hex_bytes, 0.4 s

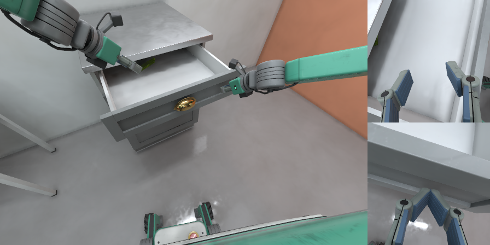R 170 420 500, -39 71 58, 83 0 56, 0. L -171 273 441, 37 78 51, 81 0 -59, 50. Base. Camera 465, 0 79 61, 100 0 0

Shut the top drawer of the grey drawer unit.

B30860B2A6868FE957FEE800800800800800800923800800800
